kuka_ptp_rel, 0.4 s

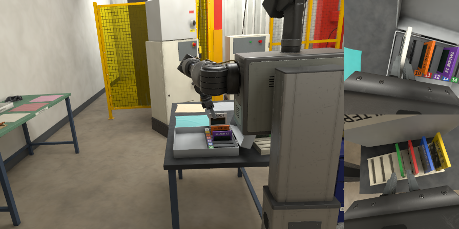R joints 91 31 -117 92 -34 20 59, 541 -114 126, -7 57 -82, 99 12 0, 28. L joints 93 16 -128 53 -44 38 51, 677 197 126, -1 -34 -94, -100 0 1, 9. Torso joints 791. Base. Camera -895 367 662, 95 6 -31, 4 -100 -6

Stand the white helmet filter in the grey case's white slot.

L: PTP_REL {A1 -0.53, A2 -0.16, A3 0.00, A4 -0.40, A5 0.24, A6 -0.12, A7 -0.10}
L: GRIP(5.8)
